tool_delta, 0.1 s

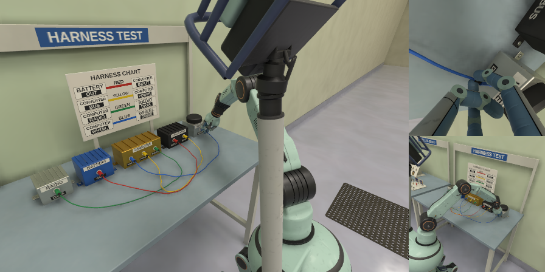R 23 590 1190, -34 89 32, -64 -47 61, 15, tips 0 28 101, 9 -3 146, -8 -3 145. Base. Camera 638, 1 46 89, 100 -2 0

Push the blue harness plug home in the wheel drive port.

R500513508500500500496t500500501i492511498m505512498 B500500500
